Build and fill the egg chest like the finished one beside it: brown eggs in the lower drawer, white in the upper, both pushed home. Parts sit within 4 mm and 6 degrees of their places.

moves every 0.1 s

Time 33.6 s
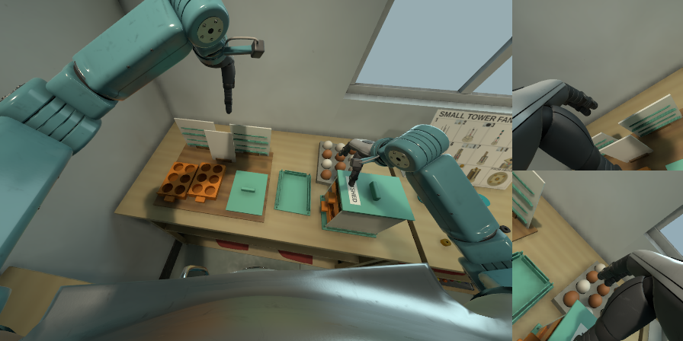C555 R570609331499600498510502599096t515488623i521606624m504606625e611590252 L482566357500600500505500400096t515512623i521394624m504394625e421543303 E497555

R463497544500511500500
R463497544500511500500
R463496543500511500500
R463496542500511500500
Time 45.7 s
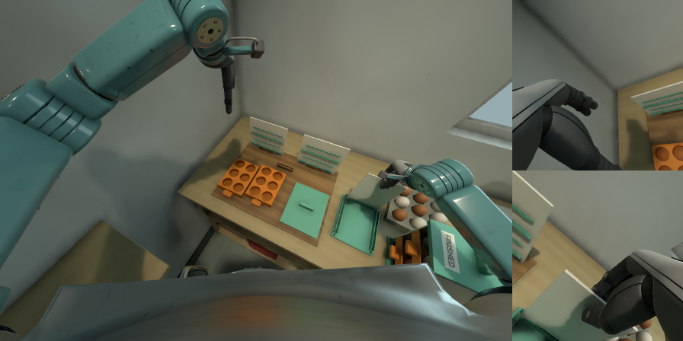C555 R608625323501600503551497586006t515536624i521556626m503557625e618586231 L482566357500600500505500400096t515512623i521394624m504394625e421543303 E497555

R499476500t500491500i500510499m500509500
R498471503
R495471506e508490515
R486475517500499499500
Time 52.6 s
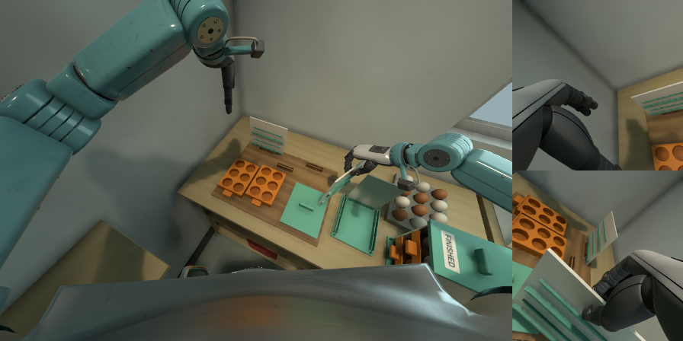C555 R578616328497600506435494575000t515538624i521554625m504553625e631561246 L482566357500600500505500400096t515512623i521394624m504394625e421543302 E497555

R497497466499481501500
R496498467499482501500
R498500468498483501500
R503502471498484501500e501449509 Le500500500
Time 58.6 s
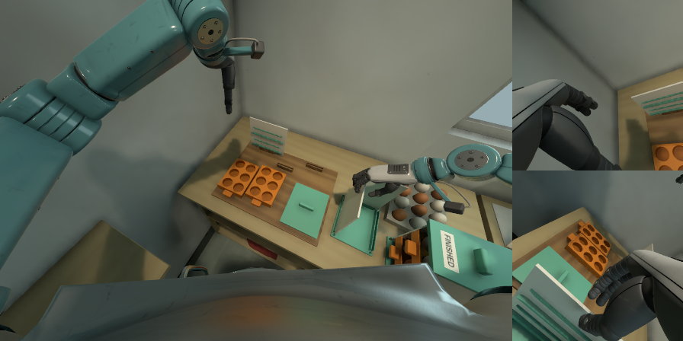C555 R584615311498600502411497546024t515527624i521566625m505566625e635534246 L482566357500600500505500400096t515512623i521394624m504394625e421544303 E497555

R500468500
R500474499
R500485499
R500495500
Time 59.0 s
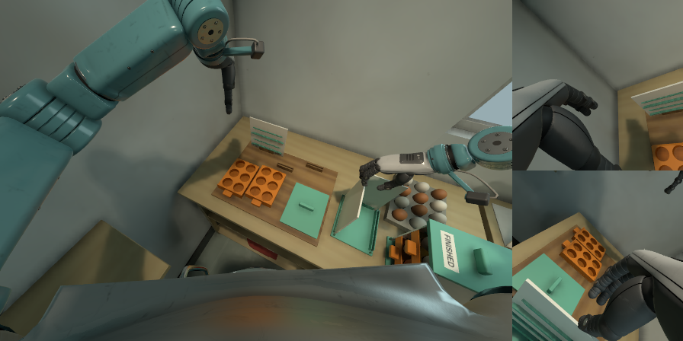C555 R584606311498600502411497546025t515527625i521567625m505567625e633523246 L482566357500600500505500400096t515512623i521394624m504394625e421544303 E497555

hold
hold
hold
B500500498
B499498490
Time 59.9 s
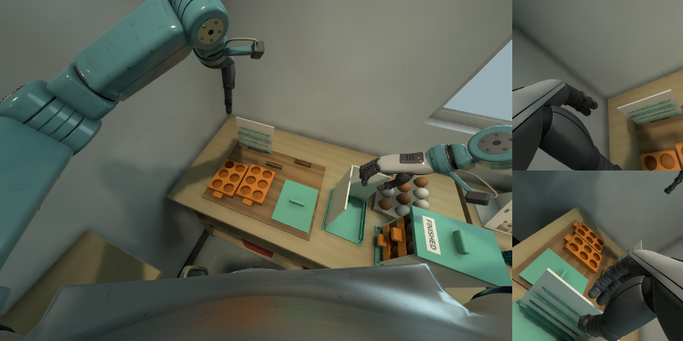C555 R584606311498600502411497546025t515527625i521567625m505567625e633523246 L482566357500600500505500400096t515512623i521394624m504394625e422544303 E497555

B492491443
B491490436
B491490431
B490489427
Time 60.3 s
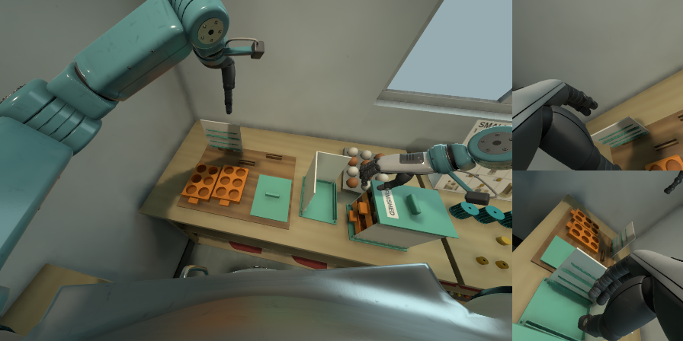C555 R584606311498600502411497546025t515527625i521567625m505567625e633523246 L482566357500600500505500400096t515512623i521394624m504394625e421544303 E497555

B490489424
B490488423
B490488423
B490489425
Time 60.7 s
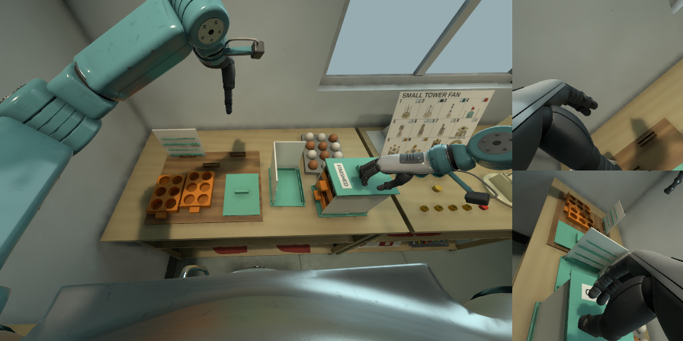C555 R584606311498600502411497546025t515527625i521567625m505567625e635523241 L482566357500600500505500400096t515512623i521394624m504394625e425544304 E497555

B490490429
B491490434
B492491439
B493492446
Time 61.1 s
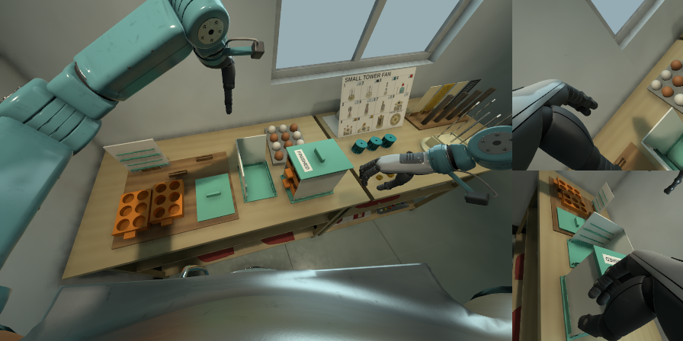C555 R584606311498600502411497546025t515527625i521567625m505567625e633523246 L482566357500600500505500400096t515512623i521394624m504394625e421544303 E497555

B494493455
B496494464
B497496474
R500500501500500500500 B498498485
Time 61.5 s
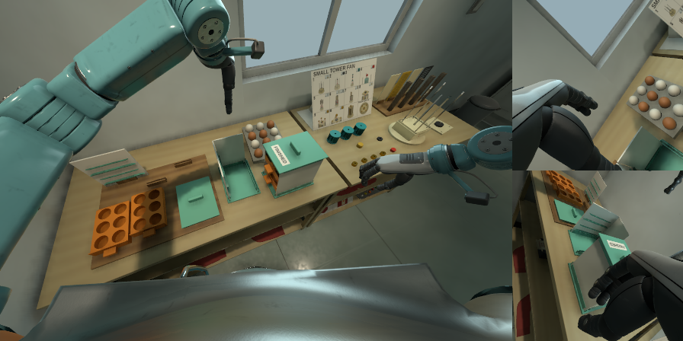C555 R584607311498600502411497546025t515527625i521567625m505567625e633523246 L482566357500600500505500400096t515512623i521394624m504394625e421544303 E497555

hold
hold
R499500500
hold
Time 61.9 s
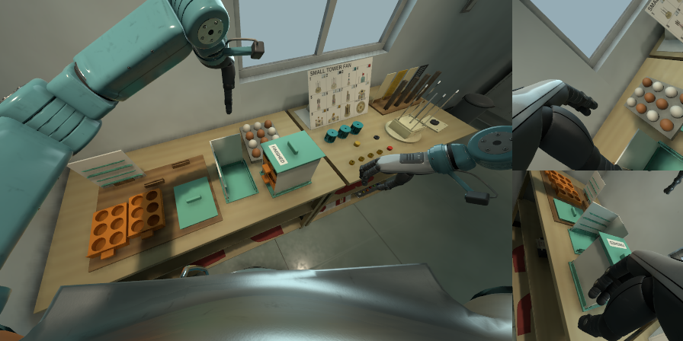C555 R584606311498600502411497546025t515527625i521567625m505567625e633523246 L482566357500600500505500400096t515512623i521394624m504394625e422544303 E497555

hold
hold
hold
L487504500500499500500t500497501i500503501m500503500
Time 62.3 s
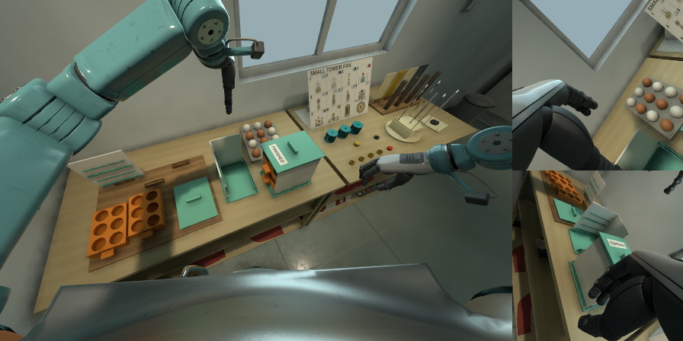C555 R584606311498600502411497546025t515527625i521567625m505567625e633523246 L482567357500600500505500400096t515512623i521394624m504394625e421544303 E497555

L473509500500498500500t500492501i500508501m500509500
L459513500500498500500t500488501i500511501m500512500
L452515500500497500500t500488500i500512500m500512500
L448516500500497500500t500489500i500511500m500512500
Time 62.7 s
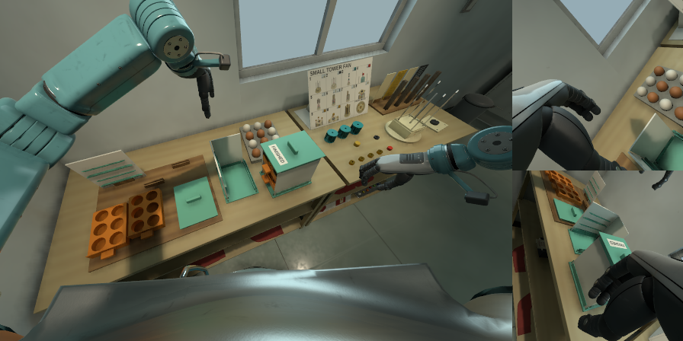C555 R584606311498600502411497546025t515527625i521567625m505567625e633523246 L464572357500600500509500400076t515498624i521408626m504407625e409548298 E497555

L447517499500497500500t500488500i500511500m500512500
L447517498500497500500t500486500i500511500m500512500e462507475
L447517498500496500500t500488500i500511500m500512500e465504474
L447517499501496500500t500490500i500512500m500512500e468504472
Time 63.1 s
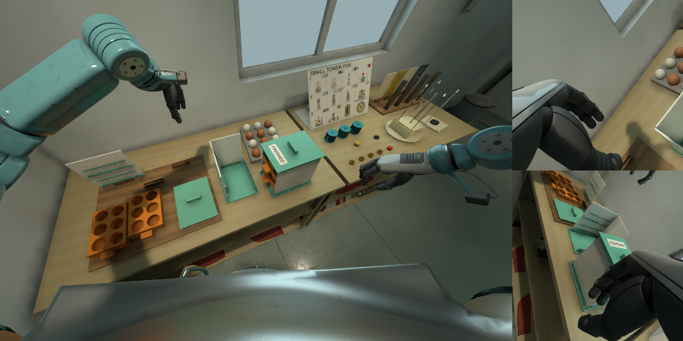C555 R584606311497600502411497546025t515527625i521567625m505567625e633523246 L442579357500600501514501401046t515484624i521422626m504423625e393551287 E497555

L448517498501497500500t500491500i500512500m500511500
L448517498500496500500t500492500i500506500m500505500
L447517497500496500500t500497500i500504500m500504500
L447517497500496501500t500497500
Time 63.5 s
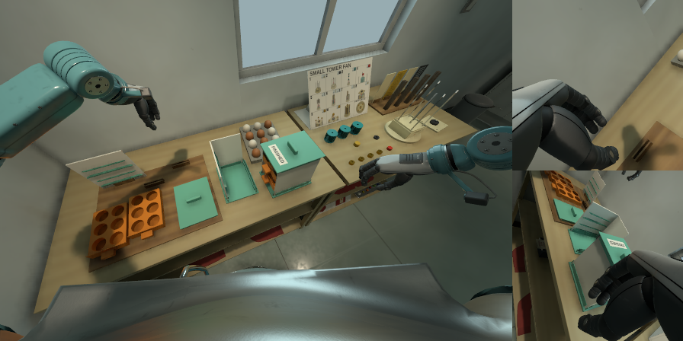C555 R584607311497600502411497546025t515527625i521567625m505567625e633523246 L419587356500600501519501402030t515476625i521431626m504431625e382554275 E497555

L448516497501496501500t500496499i500505499m500503499
L448517497501496500500t500498500i500501500m500501500
L447517496500496500500i500499500
L447517496500496500500
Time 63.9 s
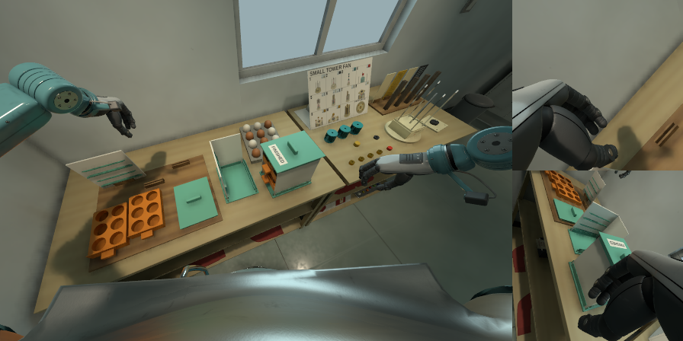C555 R584607311497600502411497546025t515527625i521567625m505567625e633523246 L397594355500600502525502403026t515474624i521433625m504433625e374554264 E497555

L448517495500496500500i500499500e489495480
L448518495501496500500e491496483
L448518495501496501500e493497485
L449519495501496501500
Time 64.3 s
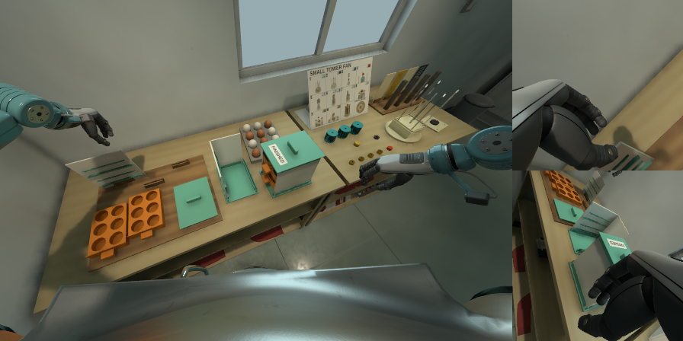C555 R584606311498600502411497546025t515527625i521567625m505567625e633523246 L377601353500600502529502404027t515474625i521432625m504433625e371552257 E497555

L449520494501496501500
L452524494500496500500
L456527494500495500500
L468527496501496501500
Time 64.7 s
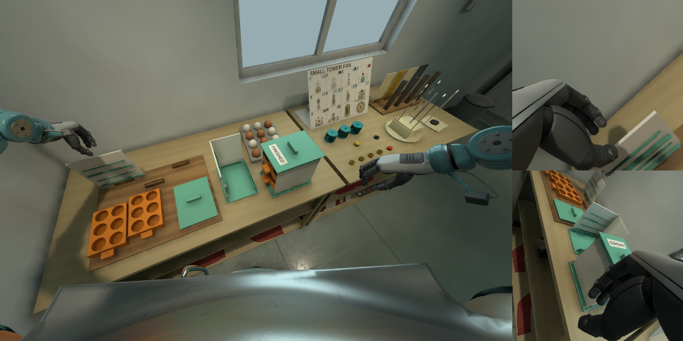C555 R584606311498600502411497546025t515527625i521567625m505567625e633523246 L357610351499600503535503407027t515474625i521432625m504433625e370554255 E497555

L481523498501497501500
L493514499
hold
L500500500
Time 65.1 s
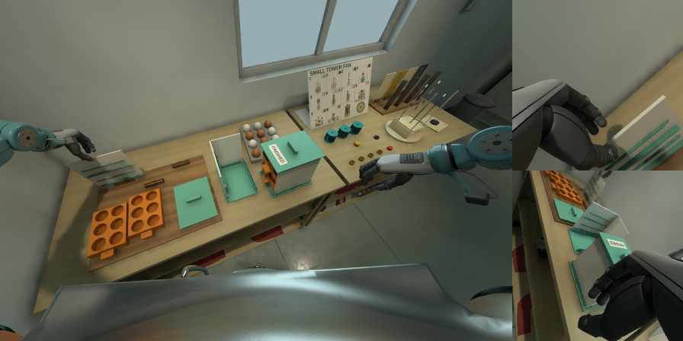C555 R584606311498600502411497546025t515527625i521567625m505567625e633523246 L352617350499600504538504408027t515474625i521432625m504433625e371556255 E497555

hold
hold
L500510500
L500519500
L501523500
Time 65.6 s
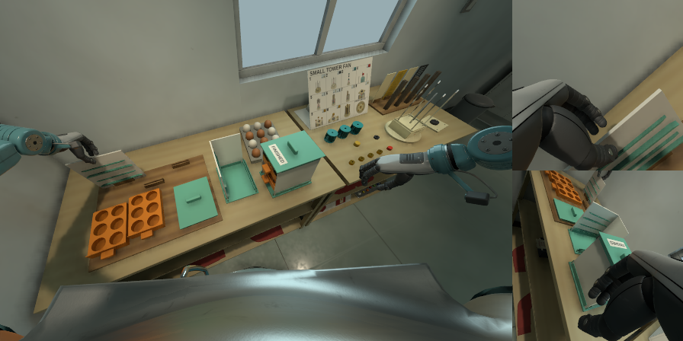C555 R584606311498600502411497546025t515527625i521567625m505567625e633523246 L351621350499600503538504408027t515474625i521432625m504433625e371557256 E497555

L501520500
L500512500
L500505500
hold
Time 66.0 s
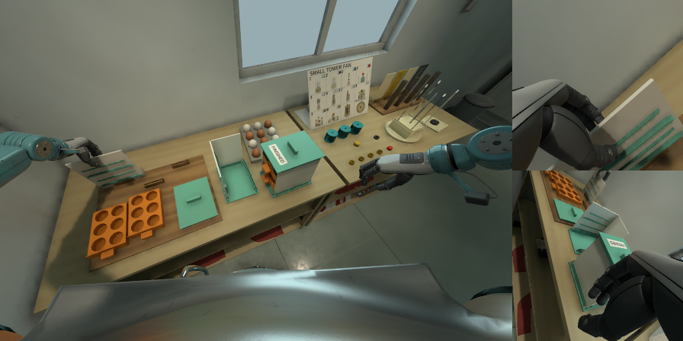C555 R584606311498600502411497546025t515527625i521567625m505567625e633523246 L352626350499600504538504408027t515474625i521432625m504433625e373560257 E497555

Lt500497500i500503500m500503500
Lt500494500i500505500m500505500
Li500505500m500505500
Lt500495500i500505500m500505500
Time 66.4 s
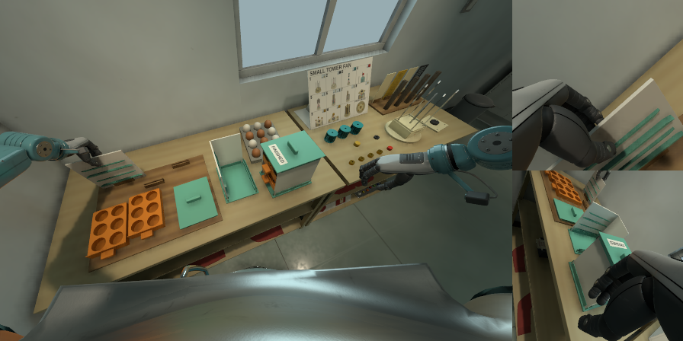C555 R584606311498600502411497546025t515527625i521567625m505567625e633523246 L352626350498600504538504408017t515469625i521437626m504437625e373560257 E497555

Lt500495500i500505500m500505500
Lt500495500i500506500m500505500
Lt500495500i500506500m500505500
Lt500495500i500506500m500505500
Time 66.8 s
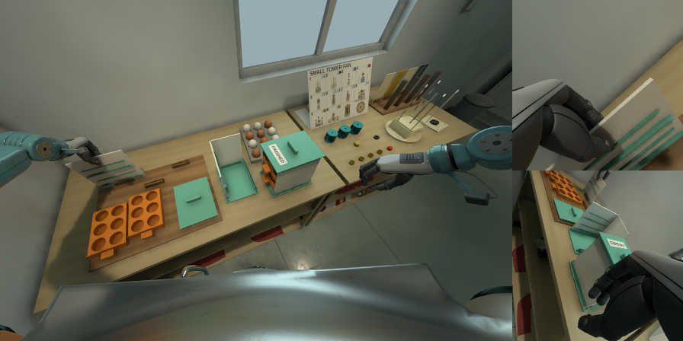C555 R584606311498600502411497546025t515527625i521567625m505567625e633523246 L352626350498600504538504408005t516463625i521444626m504444626e373560257 E497555

Lt500495500i500506500m500506500
Lt500499499i500503499m500501499
Lt500494498i500503498m500501499
Lt501490496i500505497m500502498
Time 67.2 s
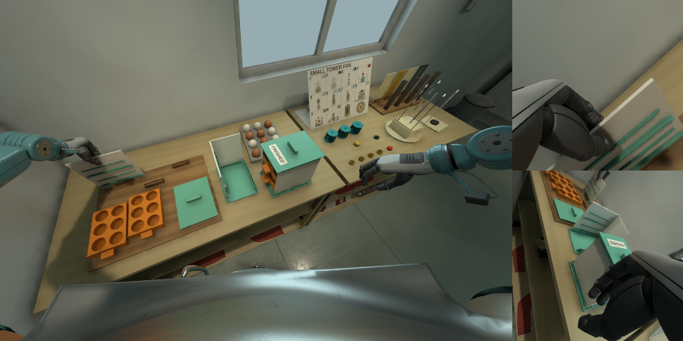C555 R584606311498600502411497546025t515527625i521567625m505567625e633523246 L352626350498600504538504408002t516463625i521446626m504445625e373560257 E497555

L500498500t501488496i499506498
L500492500
L500484500i499507497m500504498
L500481500
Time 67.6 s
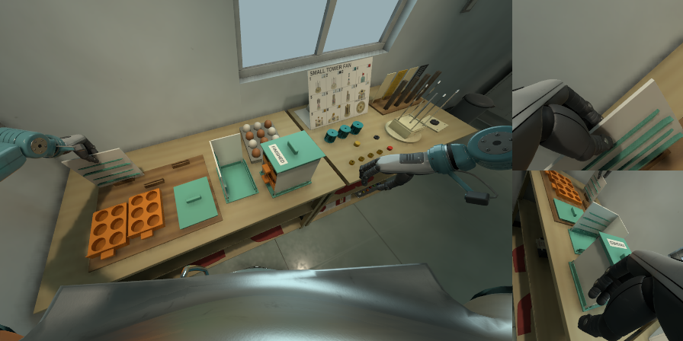C555 R584606311498600502411497546025t515527625i521567625m505567625e633523246 L352622350498600504538504407001t515461624i521446625m504445625e372559256 E497555

L500482500
L500489500
hold
hold
